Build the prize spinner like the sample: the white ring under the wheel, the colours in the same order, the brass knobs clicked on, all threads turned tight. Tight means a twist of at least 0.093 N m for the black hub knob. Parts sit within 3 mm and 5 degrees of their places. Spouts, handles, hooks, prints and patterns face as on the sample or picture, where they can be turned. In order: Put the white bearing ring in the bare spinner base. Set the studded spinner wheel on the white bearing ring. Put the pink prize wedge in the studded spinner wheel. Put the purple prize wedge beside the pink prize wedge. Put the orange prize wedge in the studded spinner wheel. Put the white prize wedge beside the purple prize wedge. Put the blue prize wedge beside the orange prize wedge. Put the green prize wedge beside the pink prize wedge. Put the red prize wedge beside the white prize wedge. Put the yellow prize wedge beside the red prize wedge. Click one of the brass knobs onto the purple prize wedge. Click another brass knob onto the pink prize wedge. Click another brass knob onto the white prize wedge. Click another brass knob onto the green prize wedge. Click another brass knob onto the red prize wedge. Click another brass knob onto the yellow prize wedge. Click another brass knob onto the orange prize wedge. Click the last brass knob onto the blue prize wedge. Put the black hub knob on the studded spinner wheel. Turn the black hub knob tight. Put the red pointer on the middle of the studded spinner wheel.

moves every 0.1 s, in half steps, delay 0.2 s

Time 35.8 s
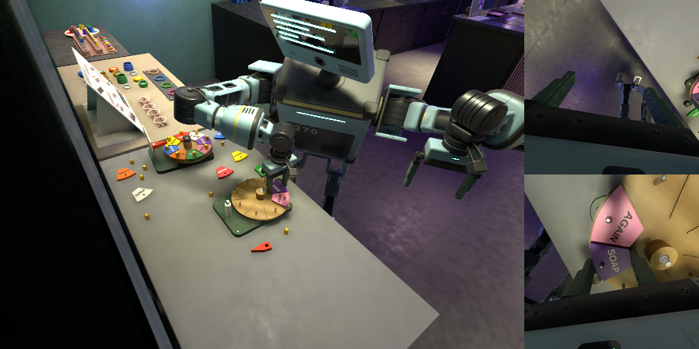C541 R520675433500600500419500441055e447610457 L611622380500600501405500532110e673597414

R500500500500500500500
hold
R500498500
R500488500
R500474500e498478506
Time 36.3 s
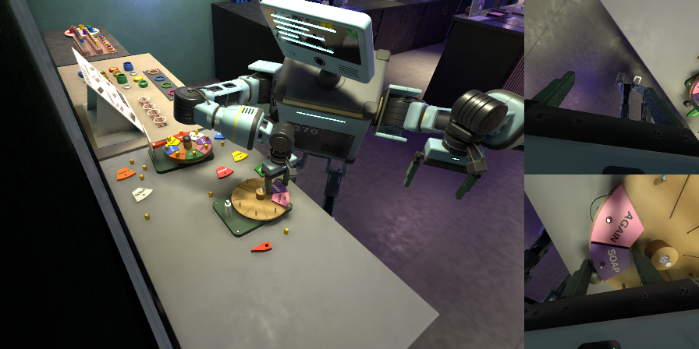C541 R520675433500600500419500441064e447610457 L611622380500600501405500532110e673597414

R494450498500502500500
R483434494499506502503
R452448484497514503500
R422472475496522505500
R402488472496526505500
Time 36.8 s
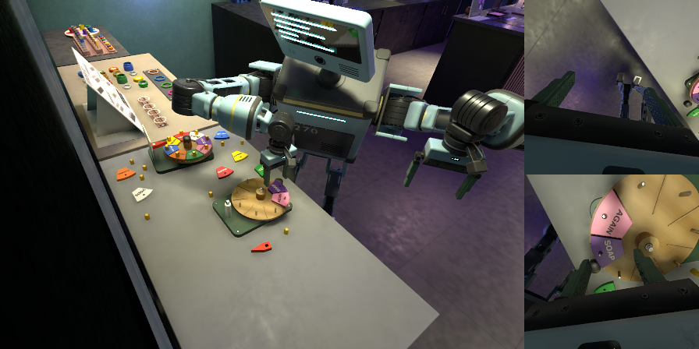C541 R515663432499600499416499445067e444603461 L611623380500600501405500532110e673596414

R397496472496528505500
R395500473494530504500e457502563
R394500475494530504500
R394498480494530504500
R394500486494532504500
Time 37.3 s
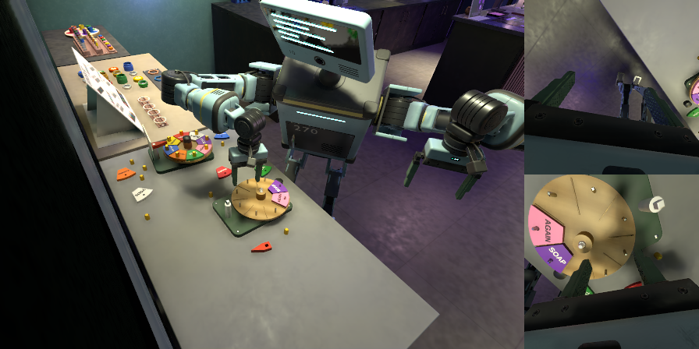C541 R487661424495600495405494469067e432604478 L611623380500600501405500532110e673597414

R394500492492532504500
R393500496492532504500
R391498500492532504500e480506559
R392498504492532504500
R394498509492532504500
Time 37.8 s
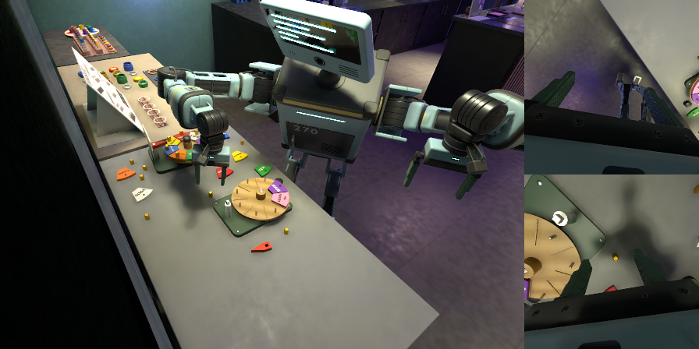C541 R458661423490599491401490500067e424608494 L611622380500600501405500532110e673597414

R394500516490532503500
R395500523490532503500
R396498527490532503500e492512557
R396498532490532503500e494510555
R399500535491530501500e497512554
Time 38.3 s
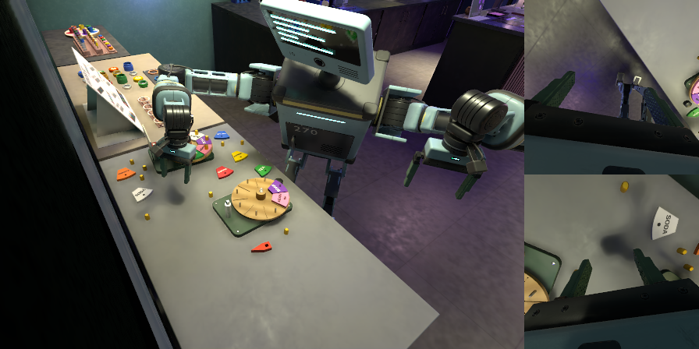C541 R429661428485598487405489530067e421612510 L611622380500600501405500532110e673597414

R402500540491530501500e499514555
R405498543491530501500
R407498549489530502500
R409500556489528502500
R410498558489528500500
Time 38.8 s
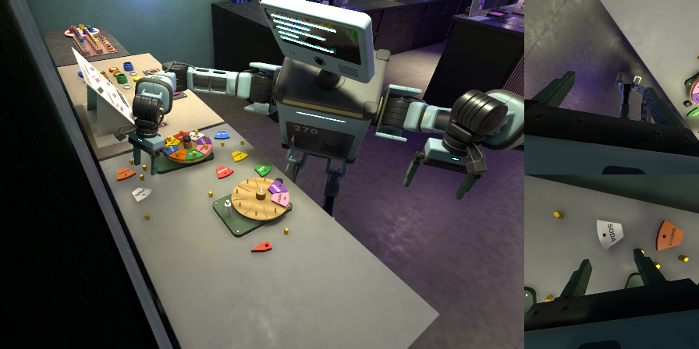C541 R403660439480596483418493557067e421616525 L611622380500600501405500532110e673597414

R413500557489528500500
R418512555489526500500
R429528548491524501500
R457552529492514504500
R483570511494504504500
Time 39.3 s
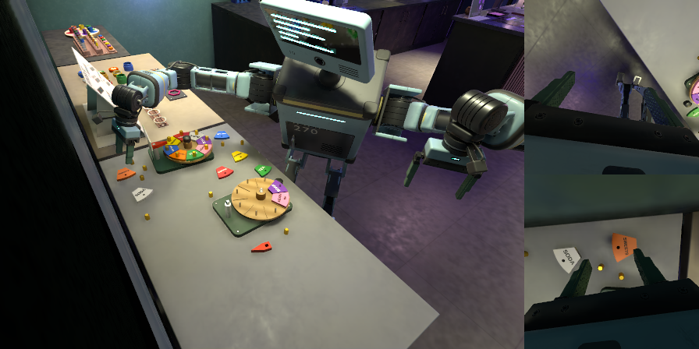C541 R380663455475595479434499576067e423620537 L611622380500600501405500532110e673597414

R495558502497500503500
R500536500
R501516498499500502500
hold
hold
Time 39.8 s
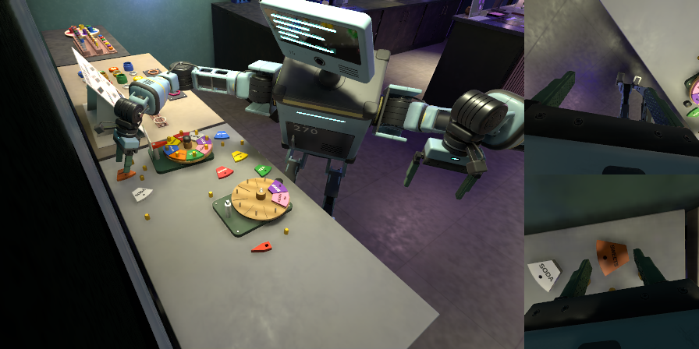C541 R378675456472593477436500577067e423621540 L611622380500600501405500532110e673597414

hold
R500506500
R498514499
R498524499
R498530499
R500526500
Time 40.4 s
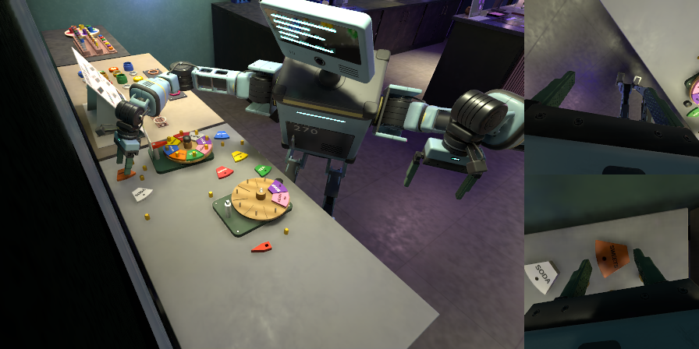C541 R378678456472593477436500577067e423621539 L611622380500600501405500532110e673597414

R500518500499500502477
R500510500
R500506500
hold
hold
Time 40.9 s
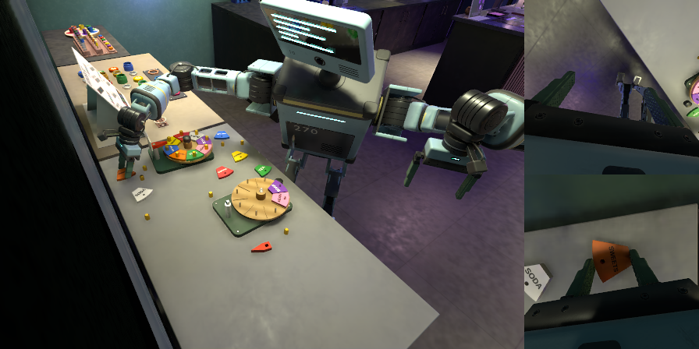C541 R377682456472593477436500577055e423622539 L611622380500600501405500532110e673597414

R500492500
R500478500
R500448500
R503424499
R512410492501502498500
R525412479503504499500
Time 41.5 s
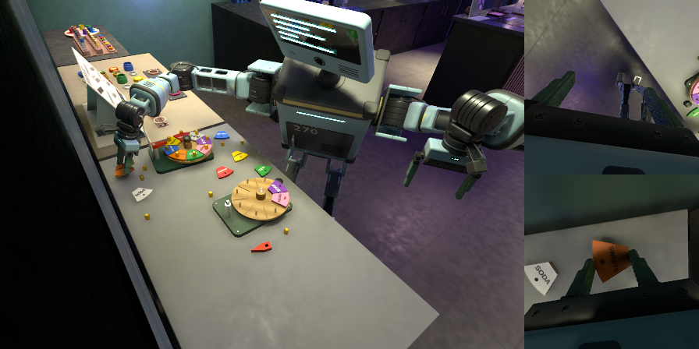C541 R378672456471593477436499577055e423621540 L611622380500600501405500532110e673597414

R551440461503510499500
R571476447501518498500
R583494439501520498500e491484450 Le500502500
R588498437501520498500e493480444
R586496440501518498500e496478437
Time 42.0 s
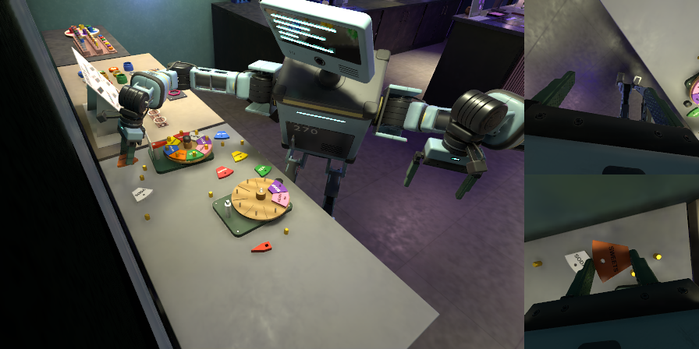C541 R392659445471594481445500584055e421618531 L611622380500600501405500532110e673597414

R589500444501518498500e497480435
R591498446501520498500
R592498449501520498500
R593498451501520498500
R596498455499520497500
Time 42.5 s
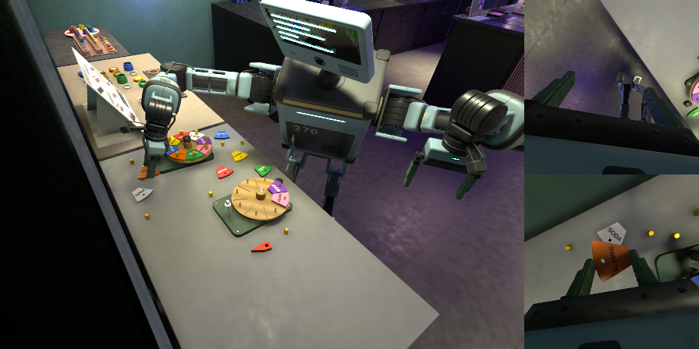C541 R416659429469594487461500592055e421613513 L611622380501600501405500532110e673597414

R597498457499520497500e517476421
R596498461500520500500
R599496464500520500500
R599500469500518500500
R601498469500520500500
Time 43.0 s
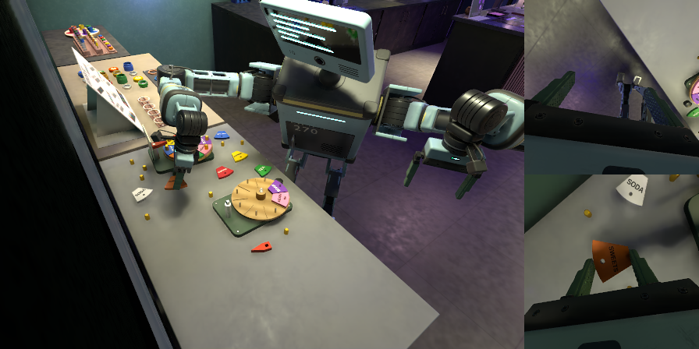C541 R443658418467594492479501598055e425608491 L611622380501600501405500532110e673597414

R602496472500520500500e544484416
R601498476500520500500e549484420
R603498476499520502500e555484422
R603498481499520502500e560482426
R604498484499518502500e566470433
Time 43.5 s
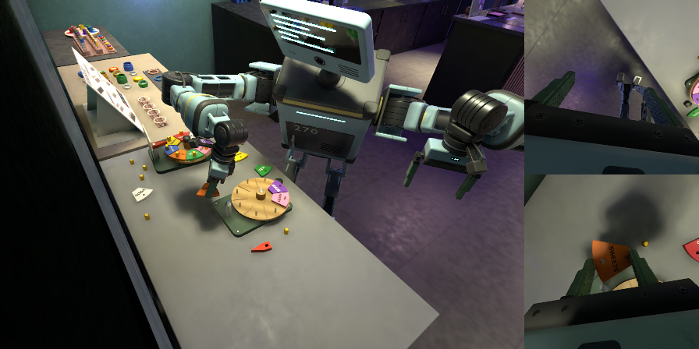C541 R470658411466594498497501600055e437604469 L611623380501600501405500532110e673597414

R603506487499518502500e571476435
R600516490499518502500e574480440
R588532492500516500500e570484449
R568540495500514500500
R540540500
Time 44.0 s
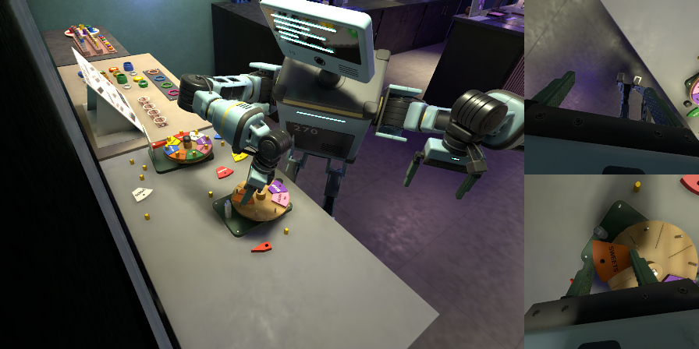C541 R498661407464593504514501599055e457598452 L611622380501600501405500532110e673597414

R517530500500502500500
R504516500
hold
hold
hold
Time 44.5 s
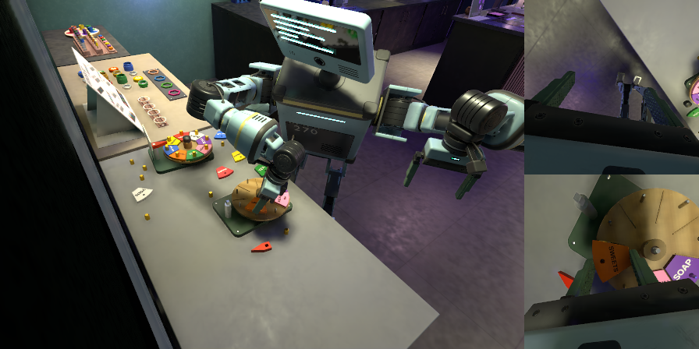C541 R503668407464593505517501598055e461601448 L611622380500600501405500532110e673597414

R498506499502498501500
R501510498
R501514498
R500514500
R499516502
R500518500
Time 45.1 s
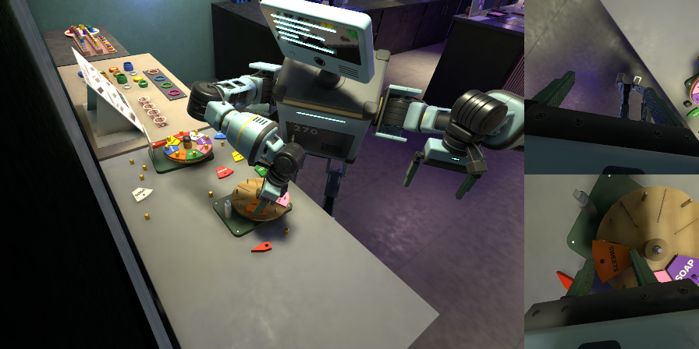C541 R503670407464593506516500599055e462602447 L611622380500600501405500532110e673597414

R500518500
R500514500
hold
R500502500
hold
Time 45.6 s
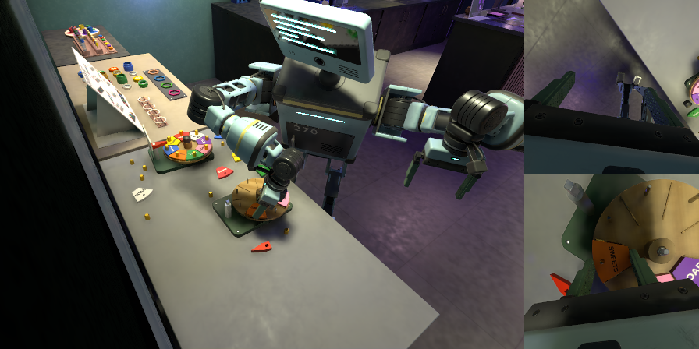C541 R503674407464593506516500599055e462604447 L611622380500600501405500532110e673597414

hold
R500500500500500500510
R500500500500500500509
hold
hold
R500494500
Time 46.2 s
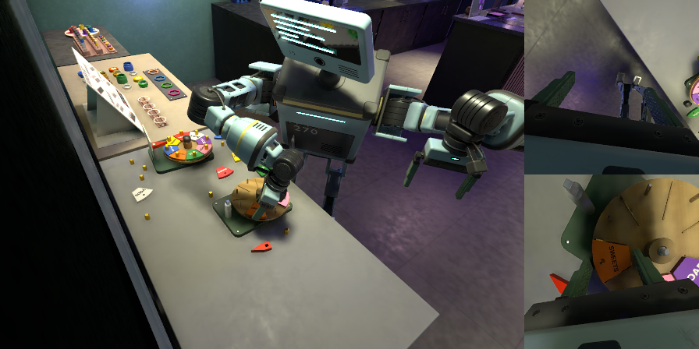C541 R503674407464593506516500599064e462604447 L611622380500600501405500532110e673597414

R500484500
R493466502501498498500
R482446504501494498500
R460442509501488498503
R437456515502478494500
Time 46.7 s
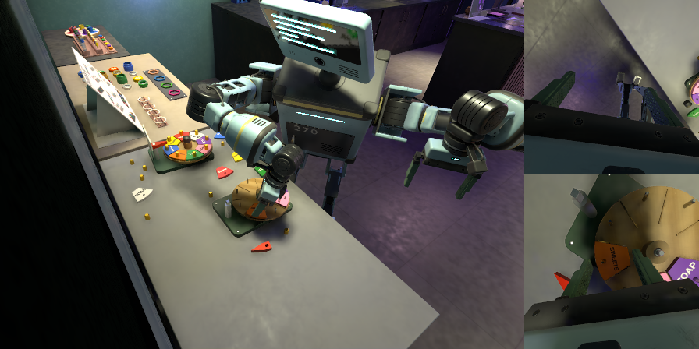C541 R501667407464593505514500599064e459601449 L611622380500600501405500532110e673597414

R421470517503472493500e430486561
R416480518502470494500e432488567
R414486519501470496500
R409494520502470494500
R409502521502470494500
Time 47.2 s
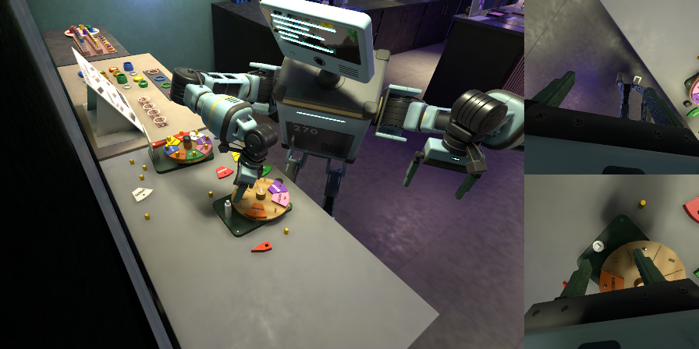C541 R481659412468595498490498599067e442597465 L611622380500600501405500532110e673597414

R413510521501472496500
R416514518501472498500
R416518518501470498500e460520573
R411522520501468498500e462524578
R408524519501468498500e467528577
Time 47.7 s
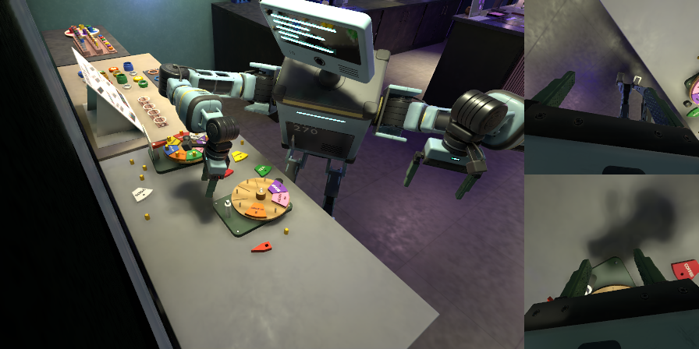C541 R457661417473596492463498593067e428603486 L611622380500600501405500532110e673597414

R407526521499468497500e475526574
R405524520499468497500
R407524521498468499500
R407524521497466501500
R408524519497466501500
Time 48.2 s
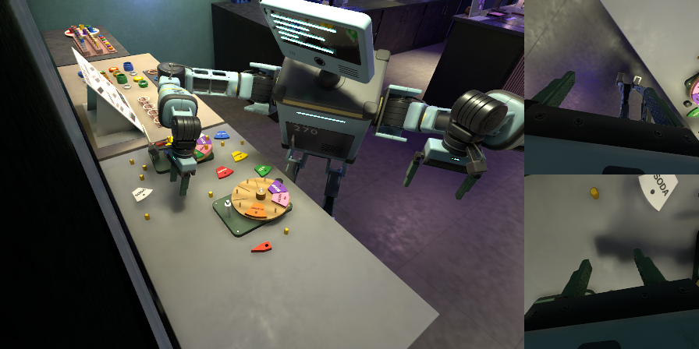C541 R432668423479596484437499578067e422611506 L611622380500600501405500532110e673597414

R408524519497468501500
R409524520497470501500
R416520518497472501500
R433516513497476503500
R456510509497484501500
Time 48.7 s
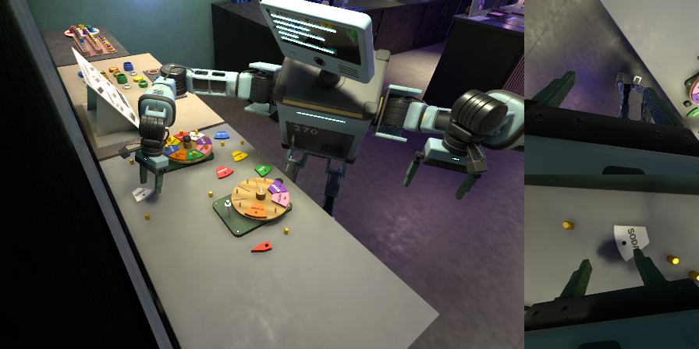C541 R407674428484596477418500557067e420616518 L611622380500600501405500532110e673597414

R476506506499492502500
hold
hold
hold
R500506500e499494497
R499514497
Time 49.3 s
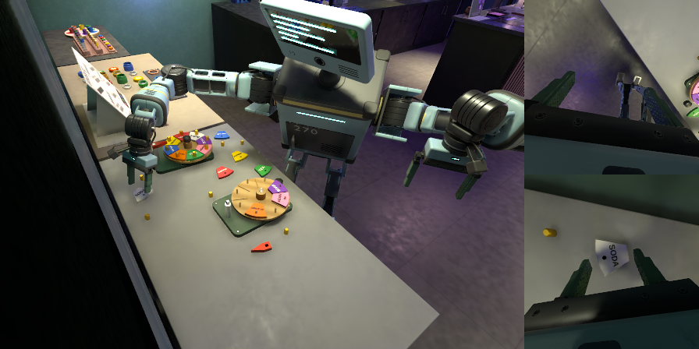C541 R401676430485596475413499550067e420617520 L611622380500600501405500532110e673597414

R499524497
R500532500
R500526500500498500500
R500516500500498500477
R500510500
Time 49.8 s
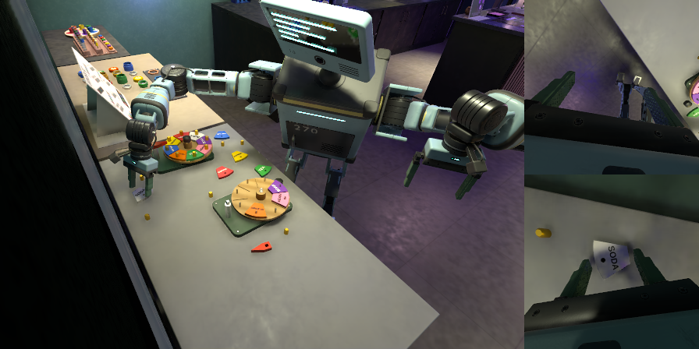C541 R401681430485596475413499550067e420618519 L611623380501600501405500532110e673597414

hold
hold
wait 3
R504490500
R511478500500498500500
R525472501502488501500
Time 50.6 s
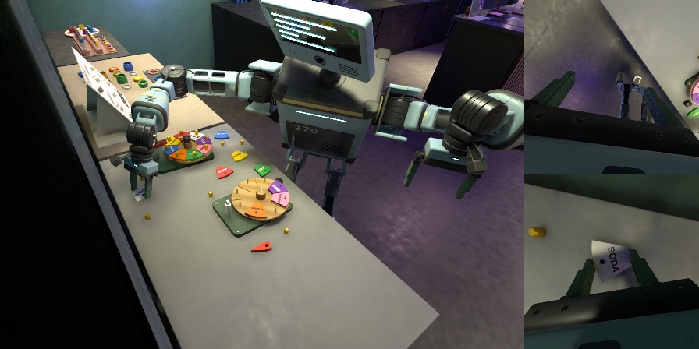C541 R401683430485596475413499550055e420618519 L611622380500600501405500532110e673597414

R542476503506478500500
R557482502508470501500
R566486501506466500500
R567488504506466500500
R567488504507466498500
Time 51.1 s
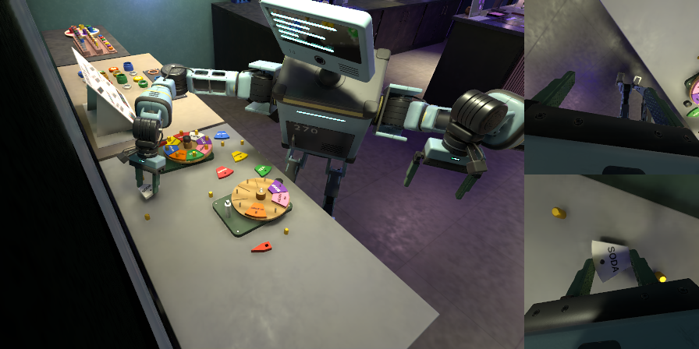C541 R411677430488596476406497533055e420617520 L611622380500600501405500532110e673597414

R567488504507466498500e501488492 Le500502500
R567490504506464500500
R569488504504464500500
R571488505505464498500
R571488505505466498500
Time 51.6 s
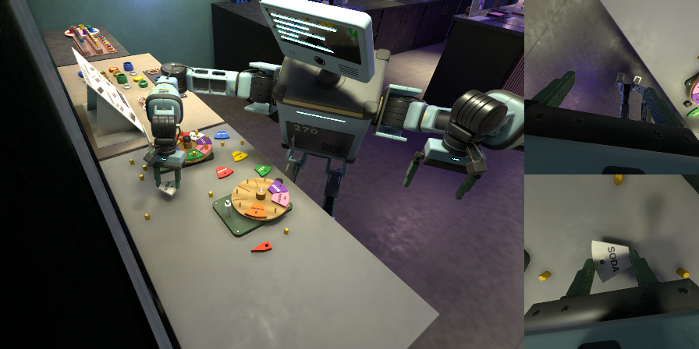C541 R430674431495598479400495501055e420615518 L611622380500600501405500532110e673597414

R569490504503466497500
R566490506503464497500
R566490507503464499500
R566488507503464499500e503484482
R568488506501466496500
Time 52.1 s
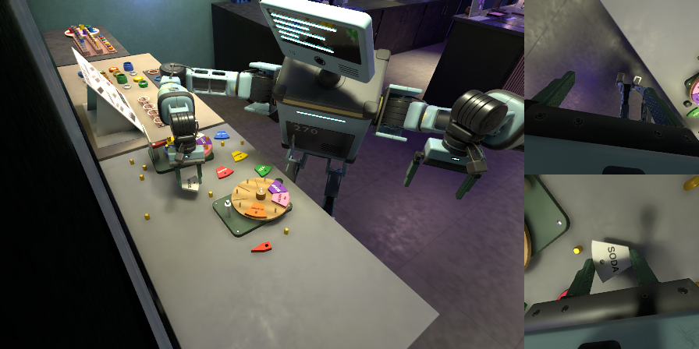C541 R448671432503598483405498468055e421614514 L611622380500600501405500532110e673597414

R570488507501466496500
R569488509501466496500
R566488507500464496500
R561490508499464497500
R565492509499466497500
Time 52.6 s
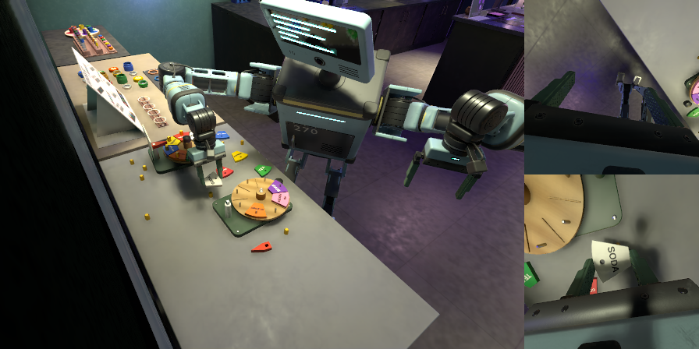C541 R467667434511599486421500439055e421611507 L611622380500600501405500532110e673597414

R569494509500470496500e509484465
R567496510498470495500
R560496510497470497500
R562496512498468495500
R562496510498466495500
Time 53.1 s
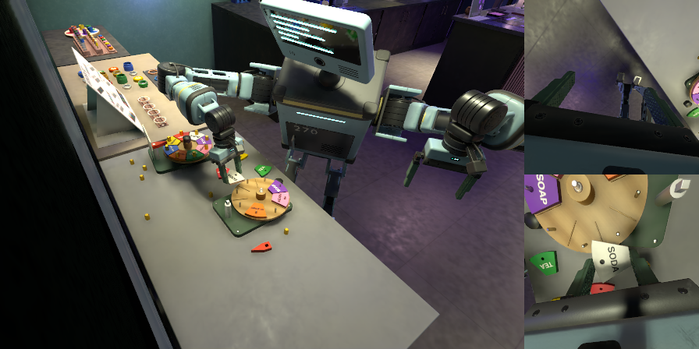C541 R484666436517598489443501418055e423608499 L611622380500600501405500532110e673597414

R566496512496464494500
R564498511496466494500
R558502511496466494500e517492461
R550504508496468494500
R536512507498482495500
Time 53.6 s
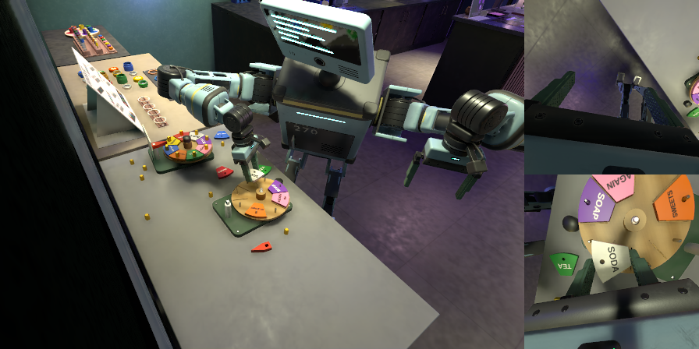C541 R502665439524597493472500404055e427606488 L611622380500600501405500532110e673597414

R522520504500494496500
R510514502
hold
hold
hold
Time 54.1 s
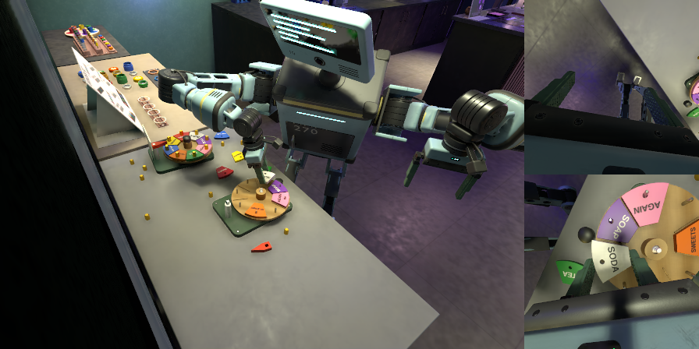C541 R509668440528596494483499401055e428607484 L611622380500600501405500532110e673597414

R498506499
R498512499500498500500
R500514500
R500514500
R500516500
R500518500
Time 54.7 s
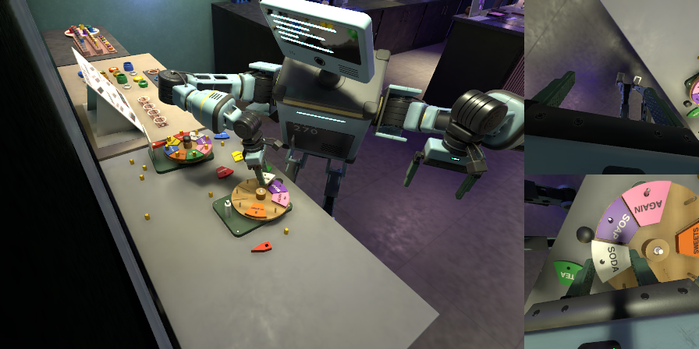C541 R509670440528596495484499401055e428609484 L611622380500600501405500532110e673597414

R500516500
R500514500
hold
R500502500
hold
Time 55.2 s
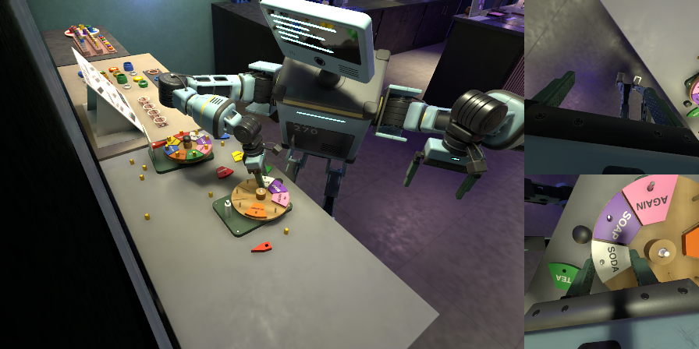C541 R509674440528596495484499401055e428611483 L611622380500600501405500532110e673597414

hold
R500502500500500500510
R500502500500500500509
R500500500
hold
